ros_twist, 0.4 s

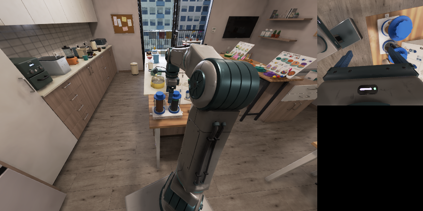R 473 -148 267, 2 5 -100, 93 -37 0, 110. Base. Camera 2 116 622, 72 -30 -63, -39 -92 0

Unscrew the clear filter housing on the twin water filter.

twist: {linear: {x: 0.021, y: -0.003, z: 0.006}, angular: {x: -0.12, y: 0.03, z: 0.08}}
gripper: {position: 0.110}
cmd_vel: {linear: {x: 0.000, y: 0.000}, angular: {z: 0.000}}
